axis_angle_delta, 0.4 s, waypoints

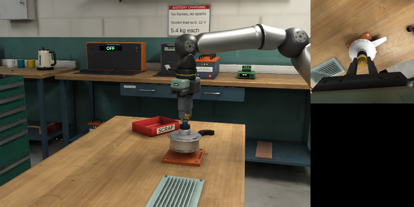R 600 72 151, 0 0 -100, -38 -92 0, 28. Camera 418 1104 406, 26 -94 -21, -96 -27 0

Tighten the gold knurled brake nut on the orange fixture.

position: 0.0 0.0 0.0; rotation: 0.00 0.00 -1.00 41.4; gripper: 0.0
